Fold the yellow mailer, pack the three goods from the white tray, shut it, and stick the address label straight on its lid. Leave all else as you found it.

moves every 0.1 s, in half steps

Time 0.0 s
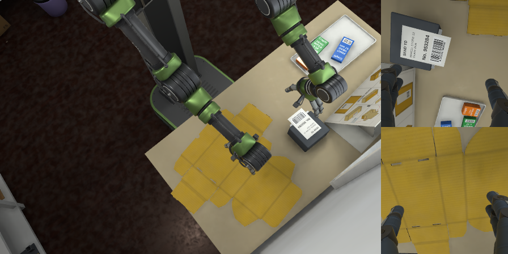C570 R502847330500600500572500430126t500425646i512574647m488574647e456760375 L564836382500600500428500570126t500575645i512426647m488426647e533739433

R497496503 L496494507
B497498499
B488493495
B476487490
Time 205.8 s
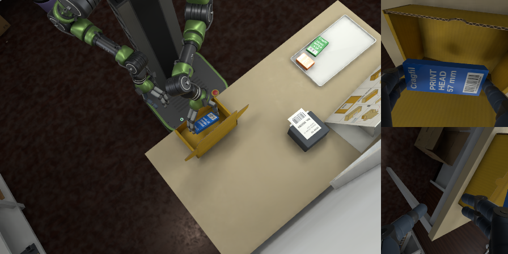C570 R415865399549571449577437486054t500464645i512535647m488535647e333786469 L466849370508586449576527559114t500566646i512435647m488435647e467804472

L500544500527500499500
L501560498536500500500
L502566497539500499500
L502568497540500497500
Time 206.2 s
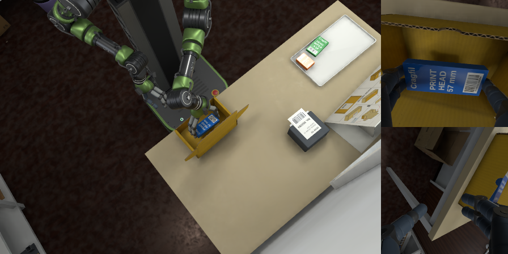C570 R415865398549571449577437486054t500464645i512535647m488535647e333786469 L467860370509595470576513563114t500566646i512435647m488435647e465800462

L503566499538500496500
L502554501530500498500
L501542503522500500500
L501530503
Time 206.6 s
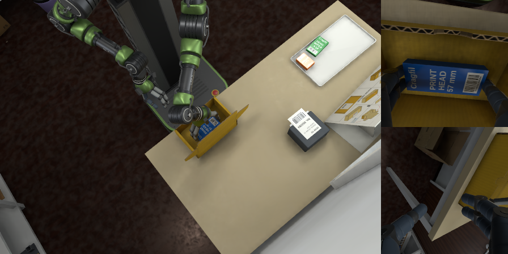C570 R415865398549571449577437486054t500464645i512535647m488535647e333786469 L467870370510599487576500564114t500566646i512435647m488435647e463792449

L502522504
L501512503
L501504503
hold
hold
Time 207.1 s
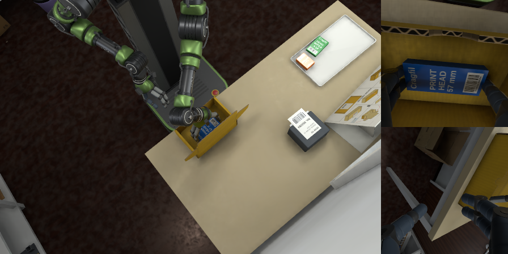C570 R415865398549571449577437486054t500464645i512535647m488535647e333786469 L467873370510599488576500565114t500566646i512435647m488435647e463790446

hold
Lt500491502i500507501m500508501
Lt500497501i500502501m500503501
Lt500501500i500499500m500499500
Lt500502500i500498500m500498500
Lt500503500i500497500m500497500
Lt500504500i500496500m500496500
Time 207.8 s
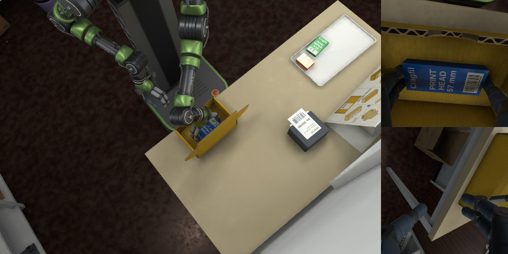C570 R415865398549571449577437486054t500464645i512535647m488535647e333786469 L467873370510599488576500564121t500570645i512431647m488432646e463790446

Lt500506500i500493500m500494500
Li500496500
hold
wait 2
L501496503
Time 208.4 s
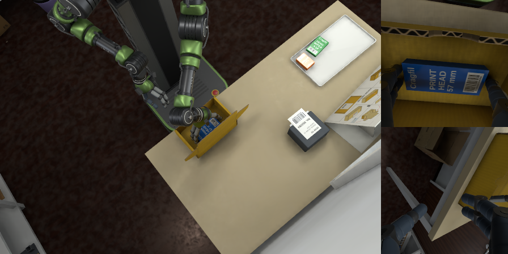C570 R415865398549571449577437486054t500464645i512535647m488535647e333786469 L467873370510599488576500564126t500575645i512427647m488426646e463790446

L501488503
L501468503490500501500
L499446504477500502500
L500424507466500501500
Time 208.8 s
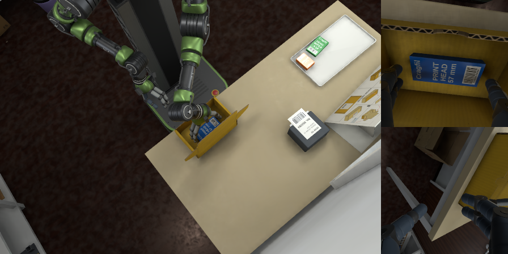C570 R415865398549571449577437486054t500464645i512535647m488535647e333786469 L467868370510598482577504564126t500575645i512427647m488426646e464794452

L501408510458500501500
L503402509454498501500
L508406513455496504500
L523428523461488505500
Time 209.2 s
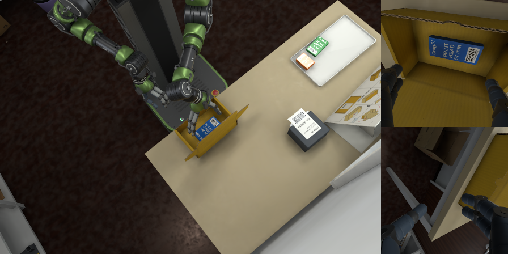C570 R415865399549571449577437487054t500464645i512535647m488535647e334786469 L468849371509588454575524561126t500575645i512427647m488426646e466803468

L542452535469478511500
L570478553473462516500
L591492569476450522500
L607502585478440526500
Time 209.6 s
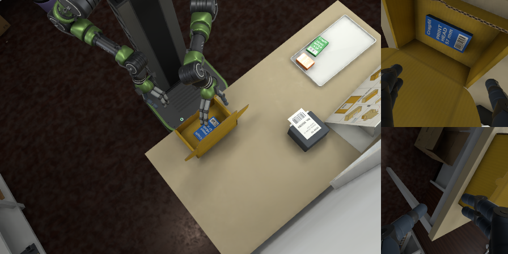C570 R415865398549571449577437486054t500464645i512535647m488535647e334786469 L481845381512581442555543572126t500575645i512427647m488426646e471807483

L613506591480434530500
L614510592482430531500
L614512592482428531500
L614514589484426532500
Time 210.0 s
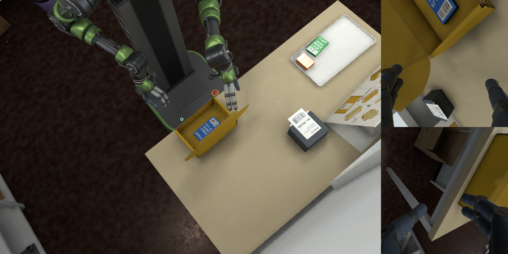C570 R416865399549571449577437487054t500464645i512535647m488535647e334786469 L499846395521578440517557580126t500575645i512427647m488426646e474810498

L615512587486424532500
L615512583486424532500
L616512578486422532500
L617512577486422532500
